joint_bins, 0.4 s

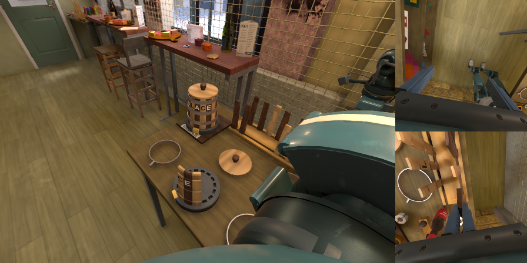R joints 94 130 -89 88 -93 94 -45, 73 -697 1064, 0 -1 -100, 4 -100 1, 7. L joints -6 124 22 95 126 -100 17, 372 411 1297, 0 0 -100, 0 -100 0, 110. Torso joints 489. Base. Head -43 41. Camera 91 -58 1425, 55 -51 -66, -68 -73 0

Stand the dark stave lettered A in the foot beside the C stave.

133 170 137 213 133 142 182 0 127 129 128 127 128 128 128 255 128 128 128 128 128 128
